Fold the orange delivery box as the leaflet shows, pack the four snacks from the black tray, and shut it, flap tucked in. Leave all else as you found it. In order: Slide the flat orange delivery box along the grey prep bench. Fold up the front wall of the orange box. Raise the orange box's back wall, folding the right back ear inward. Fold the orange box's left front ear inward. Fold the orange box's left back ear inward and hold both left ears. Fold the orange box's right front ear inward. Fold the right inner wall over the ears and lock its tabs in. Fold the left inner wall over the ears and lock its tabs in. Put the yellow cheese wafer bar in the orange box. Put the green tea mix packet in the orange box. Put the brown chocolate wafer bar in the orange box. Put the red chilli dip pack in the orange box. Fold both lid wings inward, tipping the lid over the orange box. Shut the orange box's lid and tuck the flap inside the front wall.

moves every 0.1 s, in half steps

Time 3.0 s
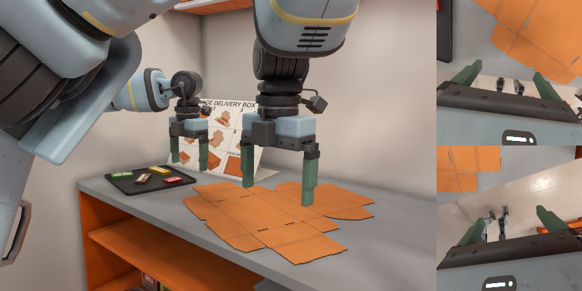C511 R523544383500600500567500426110e524450316 L481556477500600500568500427110e405512488

B514476502
B511481502
B508486501
B505491501
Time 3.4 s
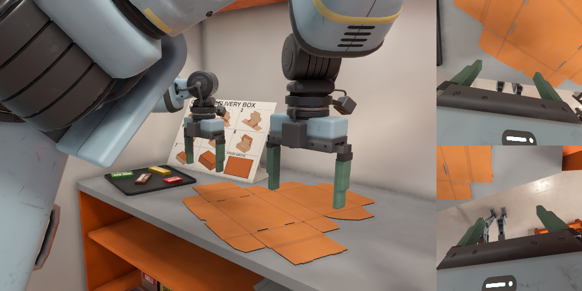C511 R532544381500600500567500426110e534450314 L490556475500600500568500427110e414512485

B502496500
hold
hold
hold
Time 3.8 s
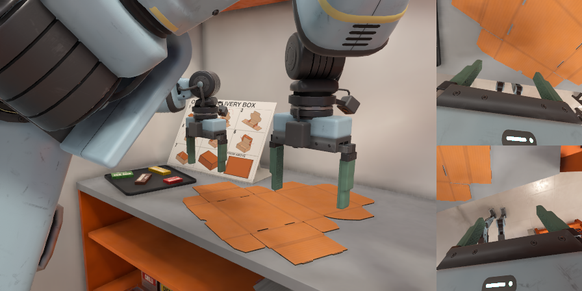C511 R533544381500600500567500426110e535450313 L491556474501600500568500427110e415512485

hold
hold
hold
R502498499
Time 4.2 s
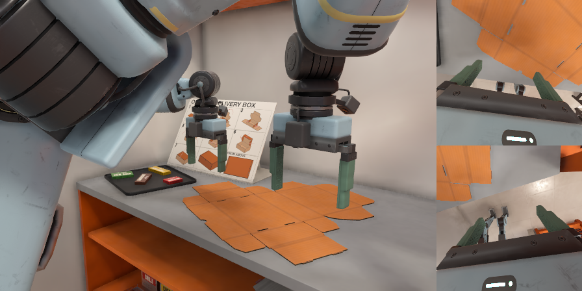C511 R533544381500600500567500426110e535450313 L491556474501600500568500427110e415512485

R507498493499502498500
R513498487501506497500
R519496481501508497500
R524492478501510494500
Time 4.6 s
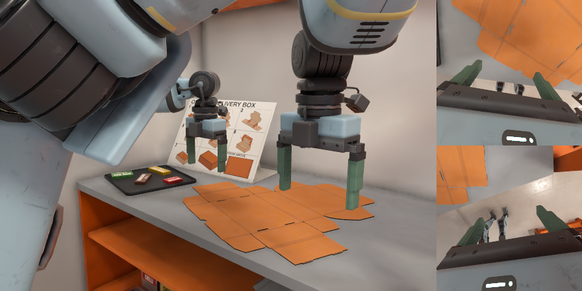C511 R537543378502600500564499423110e535450310 L491556474501600500568500427110e415512485

R528492473501512494500e491494470
R530492465501514494500e489494467
R534492460501516494500e489498460
R536490456501516494500e488500455
